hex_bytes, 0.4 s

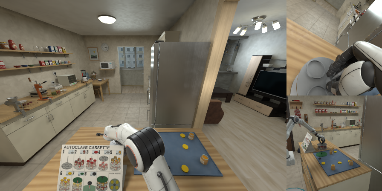R -216 709 662, 0 99 10, 16 -10 98, 10, tips 21 50 176, 34 80 178, 8 81 177, -15 61 79, -31 59 72. Base. Camera 819, 0 37 93, 100 0 0

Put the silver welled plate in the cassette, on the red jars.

7FF7FC817800800800E0B7F472484281B88E829800873829800800800800800800800800800
